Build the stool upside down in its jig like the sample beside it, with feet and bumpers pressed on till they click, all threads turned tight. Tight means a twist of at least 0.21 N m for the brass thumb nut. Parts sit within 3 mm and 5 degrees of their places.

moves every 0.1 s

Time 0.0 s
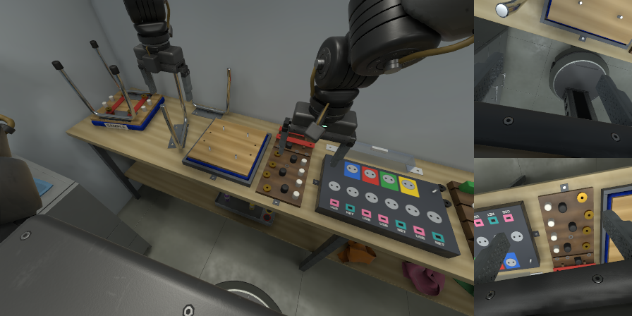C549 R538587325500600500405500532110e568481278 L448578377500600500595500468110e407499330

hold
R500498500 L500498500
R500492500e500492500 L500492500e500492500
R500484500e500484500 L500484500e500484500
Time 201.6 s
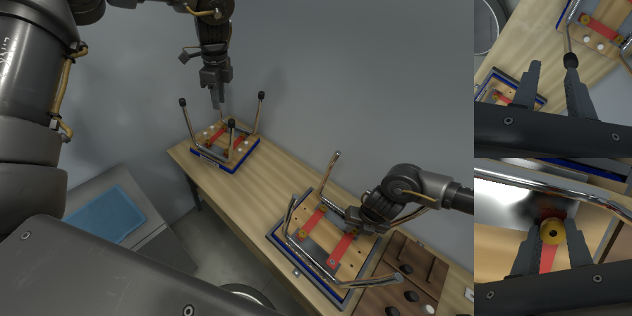C549 R601673311508600499590492457027e632574274 L482590383500600500534500594029e436508341

R500500500504551499510
R500500500503532499509
R500500500501512499500
hold
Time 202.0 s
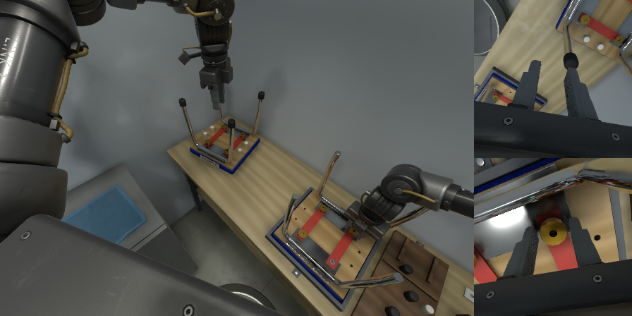C549 R601673312509600499559494420036e632576274 L482590383500600500534500594029e436508342

R500500499499496500500
R500500499498478500500
R500500500496458501500
R500500500496448501500
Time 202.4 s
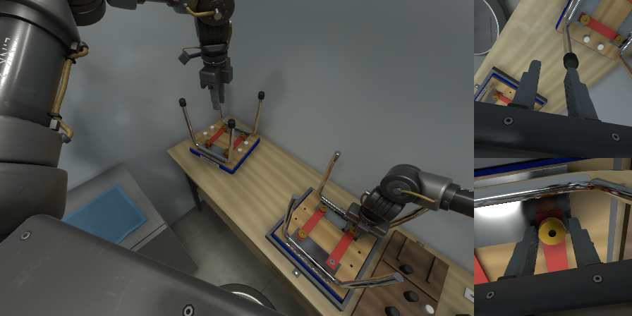C549 R601673311509600499581492442036e632575274 L482590383500600500534500594029e436508342

R500499501496447501500e499490505
R500500500495446500500
R499499500495446501500
R500500499495446501500
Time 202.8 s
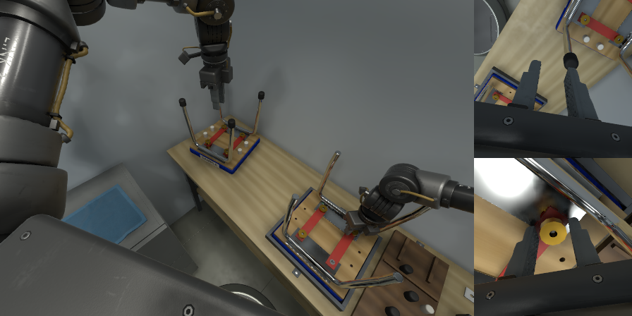C549 R601673311509600499598492516036e631571276 L482590383500600500534500594029e436508341

R500500500496446501500e498488506
R500500500496446501500
R500499500496446501500
R500499500495446500500
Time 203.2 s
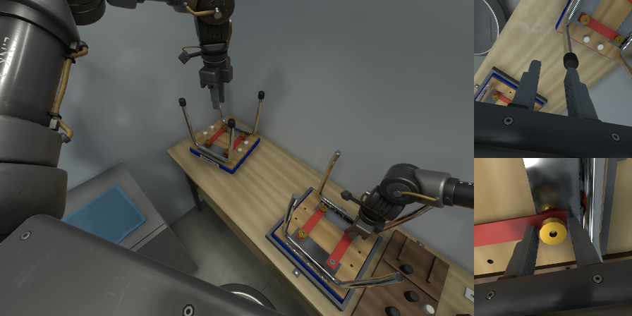C549 R601673312508600499558496581036e630567279 L482590383500600500534500594029e436508341

R500500500495450500487
R500500500497468500500
R500500500499487501500
hold
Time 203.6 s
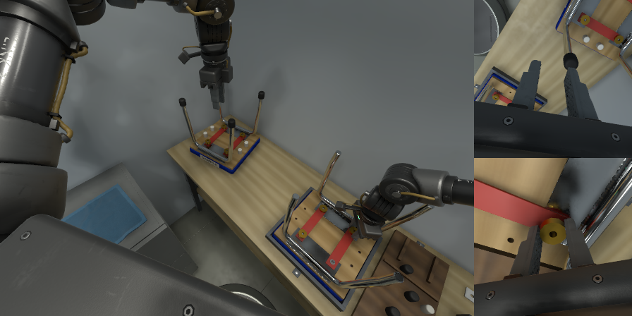C549 R601673311509600499514500599027e629564280 L482590383500600500534500594029e436508341

hold
hold
R500500500502522499494
R500500500504544499500
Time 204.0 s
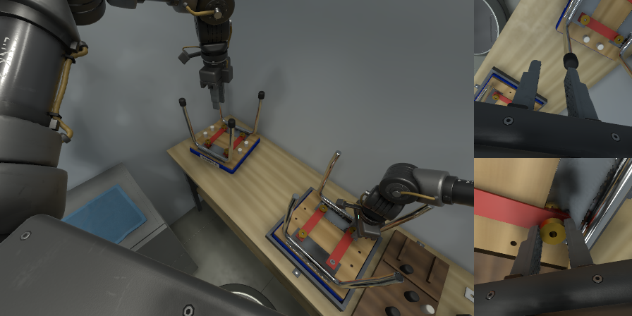C549 R601673311509600498534499594027e629565280 L482590383500600500534500594029e436508341

R500500500505554499500
R500500500506554499500e504506494
R500500500506554499500
R500500500506554498500
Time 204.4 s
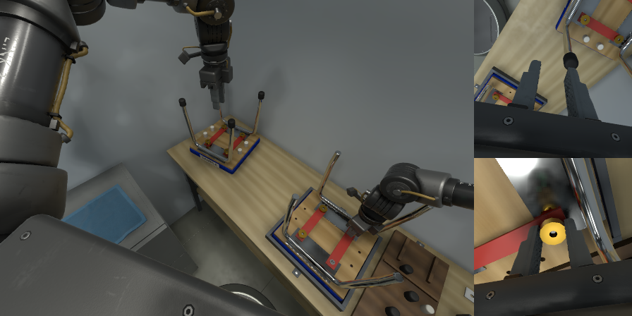C549 R601673312507600498590494543027e630569278 L482590383500600500534500594029e436508341

R500500500506554498500
R500500500505554498500
R500500499505554498500
R500500499505554498500
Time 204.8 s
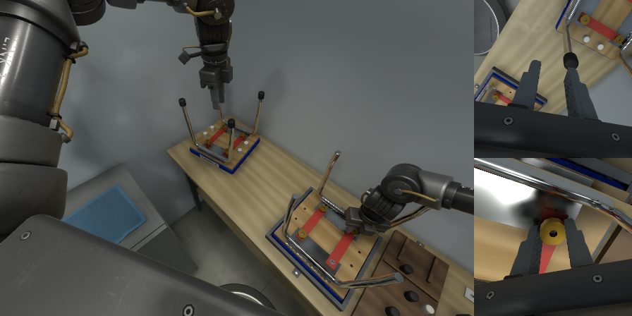C549 R601673312508600499594492466027e631573275 L482590383500600500534500594029e436508341

R500500499505555498500e500508497
R500500499504550499510
R500500499502533499509
hold
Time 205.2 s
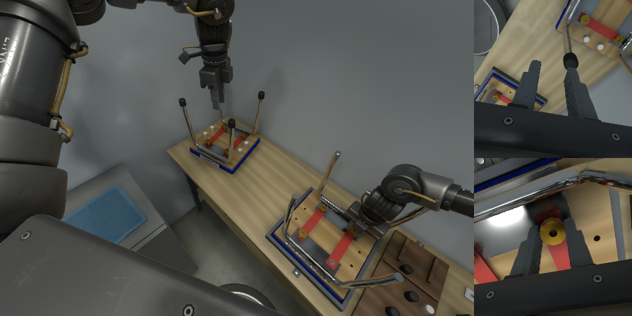C549 R601673311508600499560494420034e632576273 L482590383500600500534500594029e436508341

hold
R500500500500496500500
R500500501498478500500
R500500500496458501500
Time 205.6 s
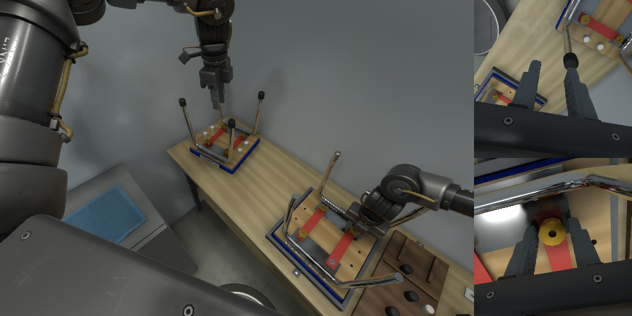C549 R601673311509600499569493428036e632576274 L482590383500600500534500594029e436508341

R499500500496448501500e499490505
R500499500496447501500
R500499500495446500500
R500500500495445500500
